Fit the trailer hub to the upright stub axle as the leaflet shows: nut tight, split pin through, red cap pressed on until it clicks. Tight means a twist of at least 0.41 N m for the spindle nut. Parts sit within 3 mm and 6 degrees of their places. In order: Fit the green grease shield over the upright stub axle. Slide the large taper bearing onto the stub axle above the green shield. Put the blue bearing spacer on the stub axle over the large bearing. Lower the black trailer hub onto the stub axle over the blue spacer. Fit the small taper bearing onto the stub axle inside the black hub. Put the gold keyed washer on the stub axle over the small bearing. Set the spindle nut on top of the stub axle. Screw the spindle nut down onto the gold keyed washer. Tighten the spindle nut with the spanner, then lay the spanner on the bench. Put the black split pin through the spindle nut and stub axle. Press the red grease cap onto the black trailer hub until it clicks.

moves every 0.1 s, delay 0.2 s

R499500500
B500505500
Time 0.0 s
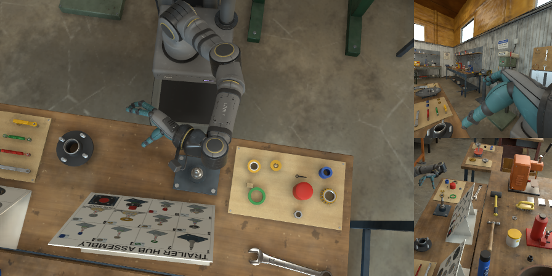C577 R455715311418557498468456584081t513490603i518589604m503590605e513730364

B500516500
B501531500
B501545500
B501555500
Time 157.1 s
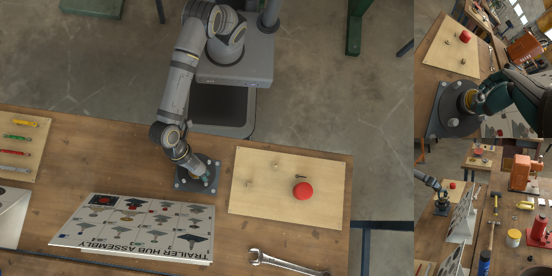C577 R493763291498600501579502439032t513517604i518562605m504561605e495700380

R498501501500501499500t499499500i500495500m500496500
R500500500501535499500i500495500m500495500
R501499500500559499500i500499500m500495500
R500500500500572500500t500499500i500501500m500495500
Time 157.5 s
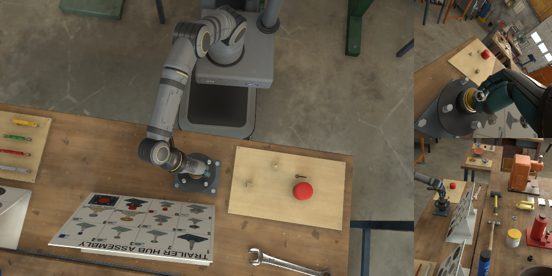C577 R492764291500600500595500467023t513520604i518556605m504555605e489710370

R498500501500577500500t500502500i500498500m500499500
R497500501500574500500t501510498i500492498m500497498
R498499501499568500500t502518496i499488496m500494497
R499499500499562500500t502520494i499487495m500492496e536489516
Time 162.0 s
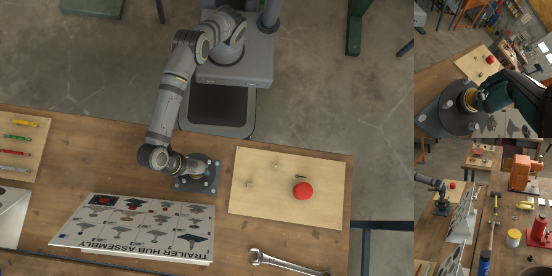C577 R492764291500600500599500485020t513522605i518554606m503554605e488714367

R501499500500565500500
R501500500500574500500t501517496i499490497m500494498
R500500500500577500500t502519495i499489497m500494498
R498500500499573500500t501520494i499489496m500492497
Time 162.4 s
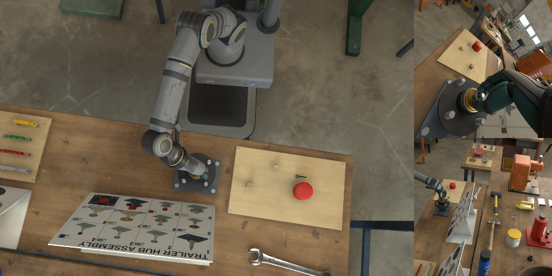C577 R492764291500600500582500443019t513521604i518553605m504553605e493703377

R498500500499566500500t501520493
R498500500499560500500i499488495m501491496e534491514
R498500500499557500500t501518494m501490496
R498500500499556501500e530499497
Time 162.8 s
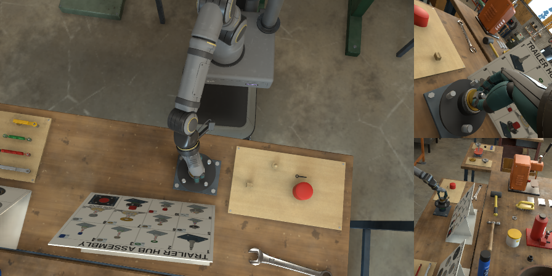C577 R493764291500600501514501401016t513524604i518553605m503554606e506694388

R498500500500559501500
R498499500500565501500
R497499500500571502500
R497499501500576503500
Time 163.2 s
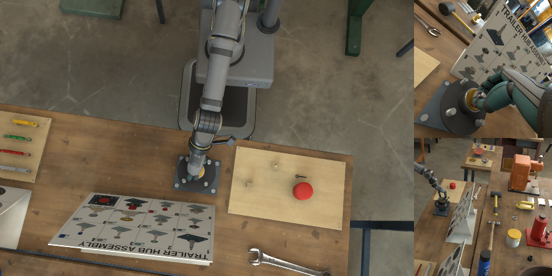C577 R493764291502600500452501412016t514525604i518553605m503554605e516693389

R498499501501578503500
R498499501501576502500
R499499502501569502500t499512497i500491498m501494498
R500499502501555501500t499503500i500498500m500499500
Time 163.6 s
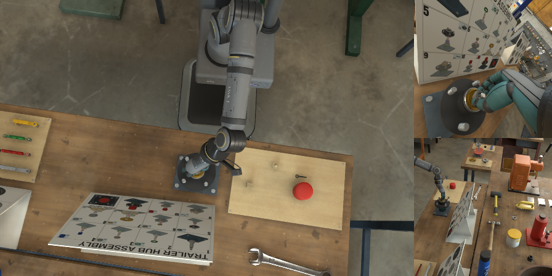C577 R492764290502600499407502464016t515524604i517553605m503553605e524699376

R501500502501536501500t500500499i500501500m500501500
R501500501501512500500t500500499i499502500m500502500
R501500501500488500500t500499499i499502499m500502499
R500499501500464500500t500498500i500502500m500503500
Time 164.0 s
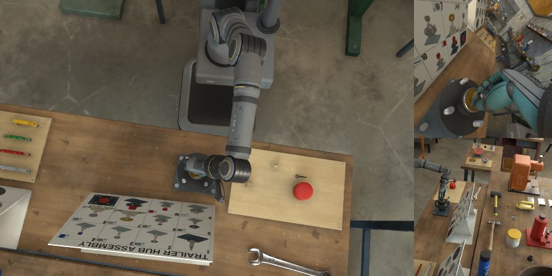C577 R492764290500600500408500540019t515522605i518554606m503554606e526712361

R500499501500446500500t499494500i500506500m500507500
R500499501500432500500t498494500i500507500
R501500501500424500500t497494500i500505500
R502500501500420500500t498499500
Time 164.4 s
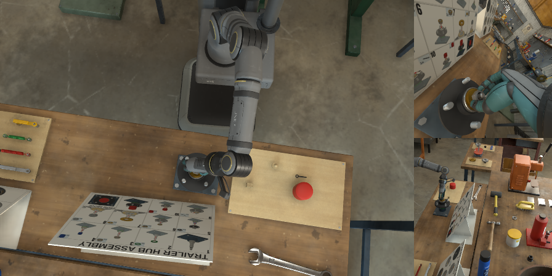C577 R492764291500600500403500523024t515520604i518557605m503557605e526706367

R502500501499421500500
R502499501499428500500
R501498500498435500500e473492523
R499498500498440501500
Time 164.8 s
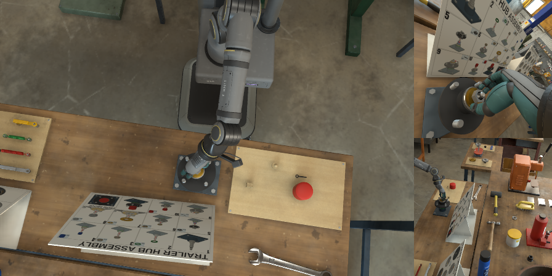C577 R492764291501600502423502436034t513516604i518562605m503562605e520695384

R498498500498442501500e469501505
R498497499497442500500
R498497498498438499500
R499497498498431498500
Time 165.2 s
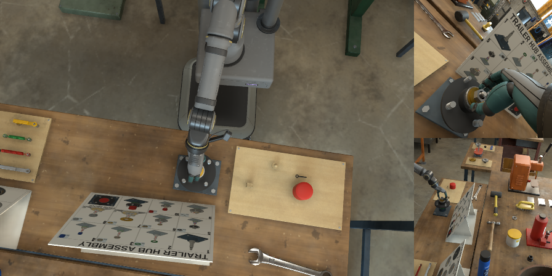C577 R492765292500600502483502402034t513516604i518562605m503562605e512693389

R500497498498424498500
R499498499498421498500i500499500m500499500
R498498500498425498500t500505500i500495500m500495500
R497500500499434498500
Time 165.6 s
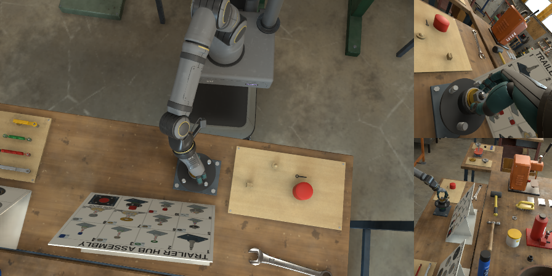C577 R492764291499600502552502415034t513516604i518562605m503562605e499697383

R498501501499462499500i500495500m500494500
R499501500500497499500t500501500i500495500m500494500
R500500500500532500500t500499500i500495500m500494500
R501499500500556500500i500495500m500494500
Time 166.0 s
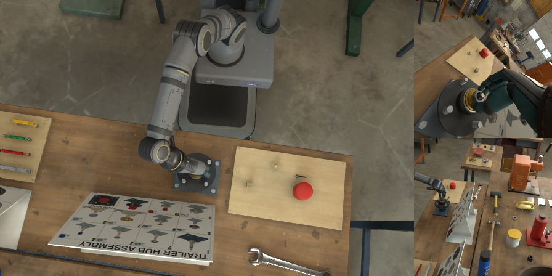C577 R492764291500600500596500472025t513520604i518558605m503557605e489710370

R500500500500570500500t500501500i500499500m500499500
R498500501500577500500t501509498i500495498m501497498
R497500501499575500500t501517496i499491496m501495497
R497500501499569501500t502520494i499487495m501492496
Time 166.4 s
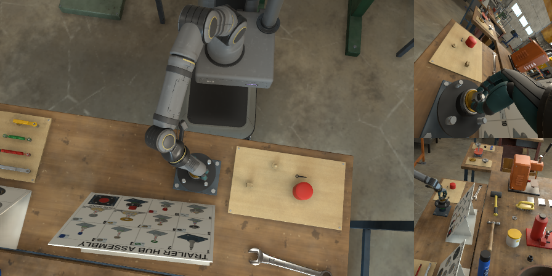C577 R493764291500600500580500440022t513519604i518554606m503552606e495701379

R498499501499562501500t502517495m500491496
R498499501499559500500m500490496e534493508
R499499501499557500500i499485495
R499499501499558501500t500515495e531501493
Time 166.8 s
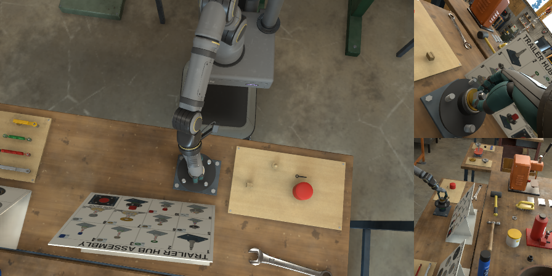C577 R493764291500600501511501401018t513523604i518554605m504554606e508694389

R499498500499564501500t499514496
R498498500500570502500
R498498501500575503500
R498498501500578503500
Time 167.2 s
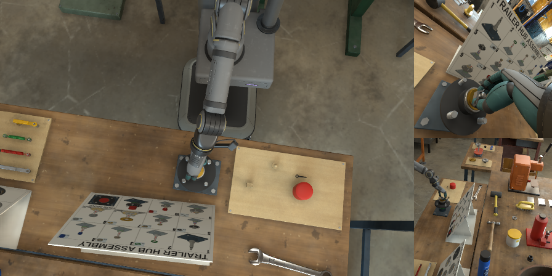C577 R492764291502600501442502419017t515525603i517554605m503554605e517693387

R499498502500577503500
R500498502500572502500t498512496i500489496m501493497
R501498502501559502500t499505499i500497499m500498499
R501499502501544501500t500501500i500501500m500501500
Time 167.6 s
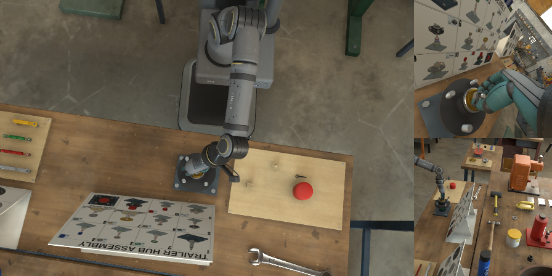C577 R491764290501600500401501489017t515523604i517553605m503553605e525701373

R502499502501526500500t500499500i499502500m500502500
R501499502500513500500i499502500m500502500
Rt500498500i499502500m500502500
Rt500495500i500504500m500505500
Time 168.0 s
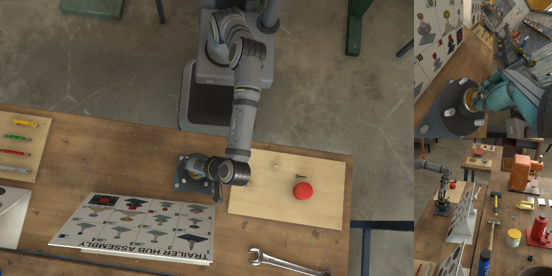C577 R492764291500600500410500545020t515522604i518555605m503555606e526713359

R500500500t499495500i500505500m500506500
Rt498497500i500505500
R500500500500497500500i500502500
R499499500500489500500
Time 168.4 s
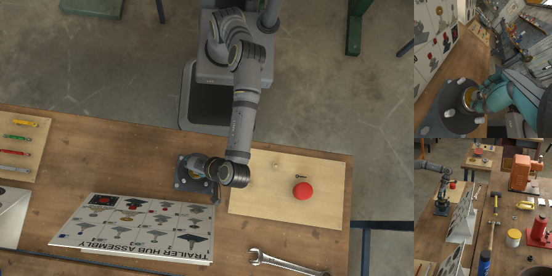C577 R492764291500600500412500548029t515518604i517560605m503560606e526714359

R499499500500476500500
R499499500500459500500
R500499500500443500500
R500500500500432500500
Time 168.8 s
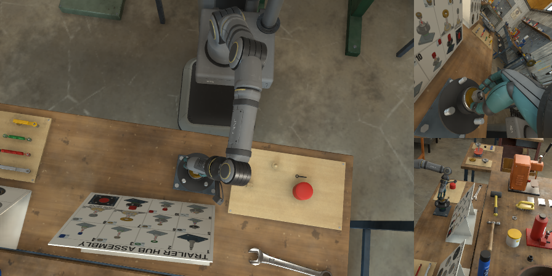C577 R492764291500600500408500539033t513517604i517562605m503562606e527712361

R501500501500425500500
R502500501500422500500
R502500501499423500500
R501499501499429500500
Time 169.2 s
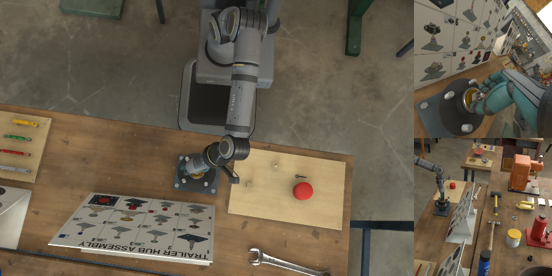C577 R492764291500600501404500472033t513517604i517562605m503562606e524699376

R499498501498436500500e471492522
R498498500498441500500
R497497499498443500500e468501503
R498497499498443500500
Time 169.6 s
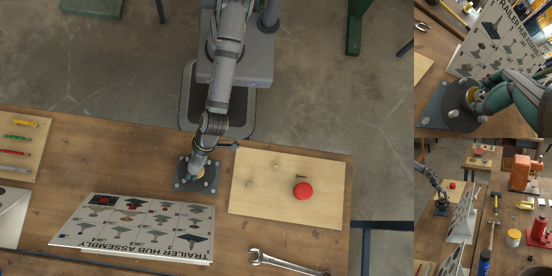C577 R493765291501600502455502411033t513517604i517562605m503562606e516693388

R498497498499438499500
R499497498499431498500
R499497498499424497500
R499498499499421497500t500501500i500499500m500498500
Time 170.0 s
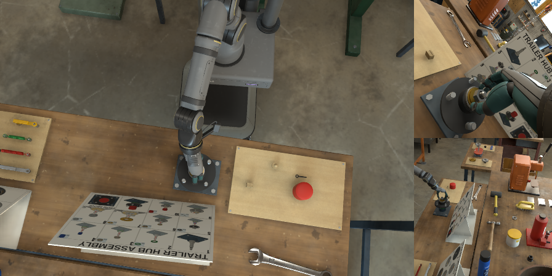C577 R492764292498600502508502400033t513517604i517562605m503562606e506694388

R498498500499427497500t500505500i500495500m500494500
R497499501499437498500
R497500501500466498500i500495500m500494500
R498500500500500499500t499499500i500495500m500494500
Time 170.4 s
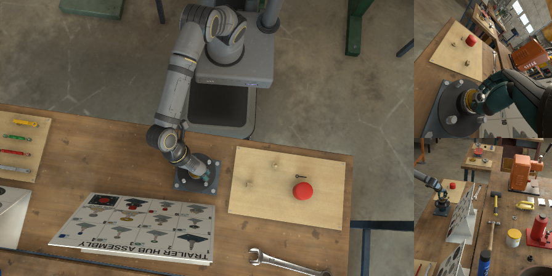C577 R493764291498600500585501447029t513518604i517561605m503560606e493704376

R500500500501535499500i500495500m500494500
R501499500500558499500i500499500m500496500
R499500501500572500500t500507499i500496499m500498499
R498500501500578500500t501515496i500492497m501496497
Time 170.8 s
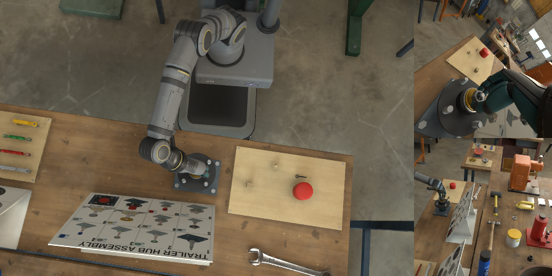C577 R492764291500600500592500462022t513519605i517555606m503553606e490708372

R497500501500575500500t502521494i500488496m501493496
R498499501499568500500m500491496
R498499501499562500500t502517495i499487495
R498499500498559500500e533494508
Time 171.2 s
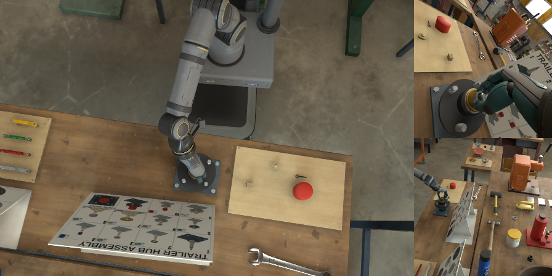C577 R493764291499600502536502407019t512523604i518554605m504554606e503696386

R499499500499557500500t500514496m501489496
R499498500499559500500e530502492
R498498500499565501500
R498498500499571502500
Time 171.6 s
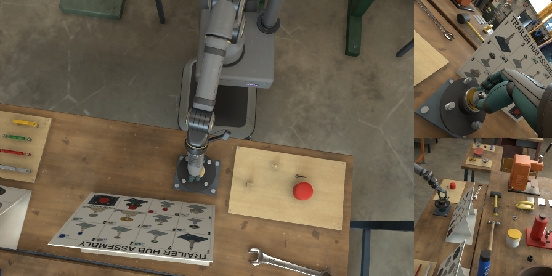C577 R493764291501600501470501404017t514525604i518554605m502554606e513693389

R497498501500576503500
R498498501500578503500
R498498501500577503500
R500498502500571502500t498512496i499491497m501493497
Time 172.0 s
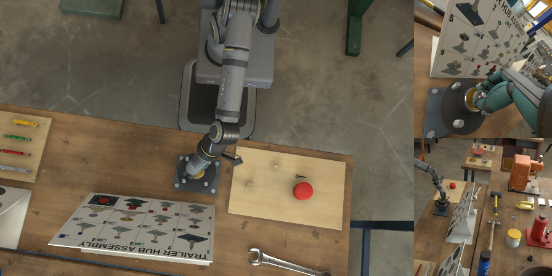C577 R492764290502600501419502441017t514525604i518554605m502554606e522696381

R500498502500558501500t499504499i500497499m500498499
R501499502500541501500t500500499i500501500m500501500
R501499502501516500500t500499500i500502500m500502500
R501499501501493500500t500499500i500502500m500502500
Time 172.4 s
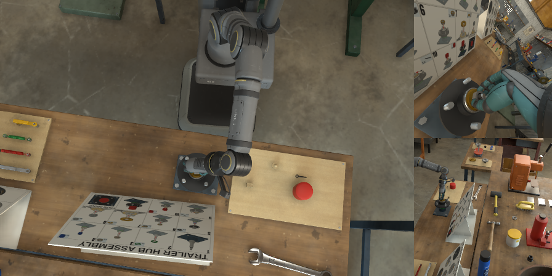C577 R491764290500600500404500528018t515523604i518553605m503553606e527709364

R500499501500468500500t500498500i500502500m500502500
R500499501500449500500t500495500i500506500m500507500
R501499501500434500500t499495500i499506500
R501500501500426500500t498496500i499504500m501504499
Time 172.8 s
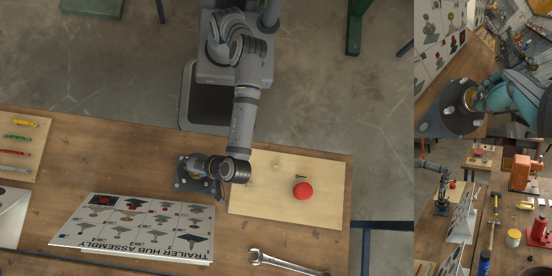C577 R492764291500600500405500532022t515521604i519556605m502556606e527710362

R502500501500422500500t498499500
R502500501499421500500
R501499501499427500500
R500499501499434500500e472490525
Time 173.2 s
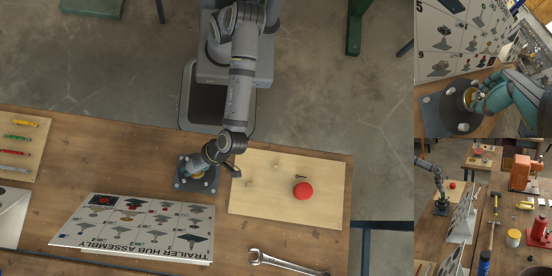C577 R492764291501600501409501458033t513517604i518562605m503562605e523697379

R499498500498440500500
R497498499498442500500e469500506
R497497499497443500500
R498497499498439499500
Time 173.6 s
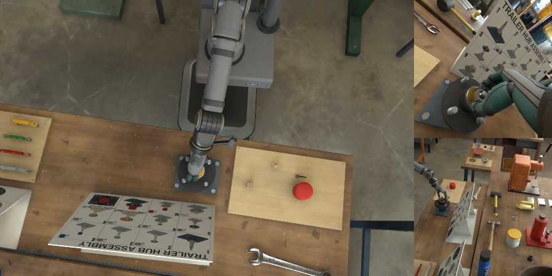C577 R493765292500600502465502407032t513517604i518562605m503562605e514693389

R499497498498432499500
R500497498498426498500
R499498498498422498500
R498498499499424498500t500505500i500496500m500496500
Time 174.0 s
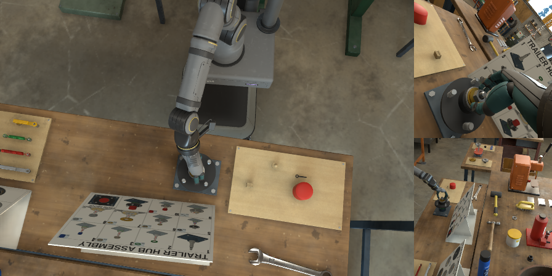C577 R492764292499600502521502402032t513517604i518562605m503562605e504695386

R497499500499432498500
R497500501500448498500i500496500m500496500
R498501501500469499500t500498500i500496500m500496500
R499501501i500496500m500496500
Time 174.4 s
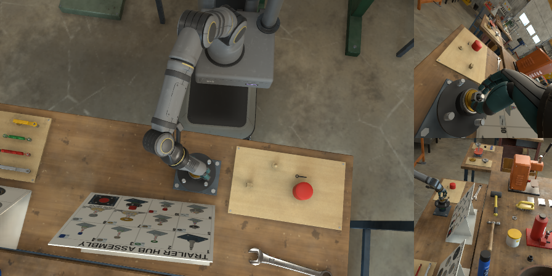C577 R492764291499600500591501458027t513520604i518559605m503559605e491707373

Ri500496500m500496500
Ri500501500m500496500
Rt500501500i501500500m500501500
Rt500508499i500496499m500499499
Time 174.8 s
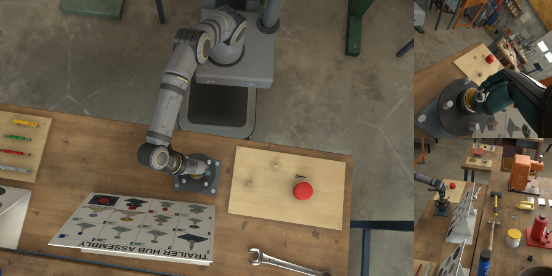C577 R492764291500600500599500484024t513518604i518555605m503555605e489713367

R499499500500511500500t501515496i499490497m500496498
R500499500500526500500t501519495i499488496m500494498
R501499499500546500500t501515496i499490497
R500499499500562500500t501515496i500489497m501494498
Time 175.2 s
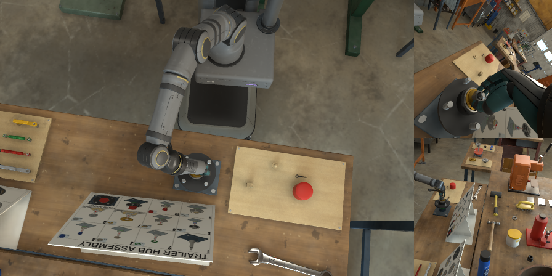C577 R492764291500600500598500482020t513522604i518554605m503554605e489713367

R500499499500573500500
R499500499500577500500t500518495i499488496m500493498
R499499500499574500500m500492498
R498500500499567500500
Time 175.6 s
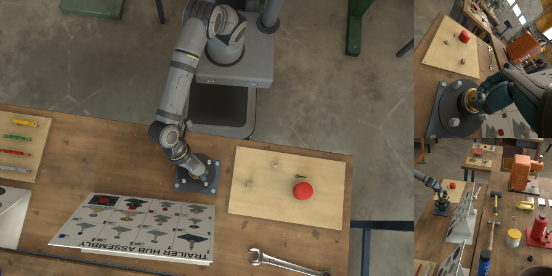C577 R493764291499600501563501422017t514523604i519552605m504553605e496701379

R498500500499561500500
R498500500499558500500e531494507
R498500500499557500500i499487496m500490496
R498499500499558501500e530502491
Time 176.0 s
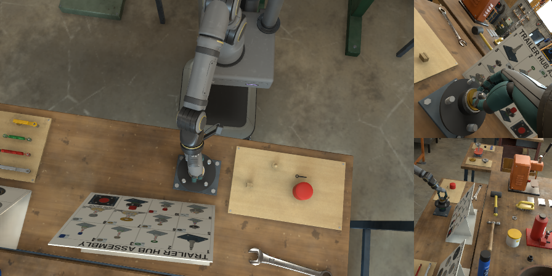C577 R493764291500600501493501400016t513524604i518553605m503554606e508693389

R498499500500563501500
R498499500500570502500
R497499501500575503500
R497499501501578503500
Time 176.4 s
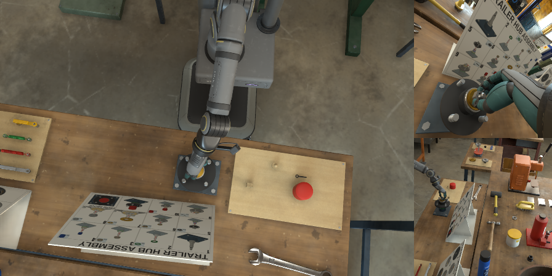C577 R492764290502600501433502426016t514525604i518553605m502554605e517693387

R498499502501576503500
R499499502501572502500t499513496i500490497m501494498
R501499502501558501500t499505499i500497499m500498499
R501499502501541501500t500501500i500501500m500501500
